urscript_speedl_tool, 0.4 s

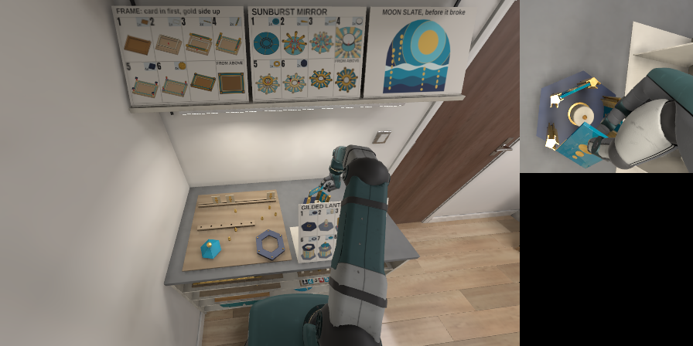R 338 690 641, -54 80 26, 69 59 -41, 0, tips 15 39 124, 16 54 125, 6 44 67. Base. Camera 1706, 0 68 74, 100 0 0

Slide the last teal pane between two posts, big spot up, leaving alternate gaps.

speedl(in_tool([0.004, 0.013, 0.019, 0.00, 0.01, 0.02]), a=5)
rq_move(254)
set_thumb([0.000, 0.000, 0.000])
set_index([0.000, 0.000, 0.000])
set_middle([0.000, 0.000, 0.000])
set_base([0.000, 0.000, 0.000])
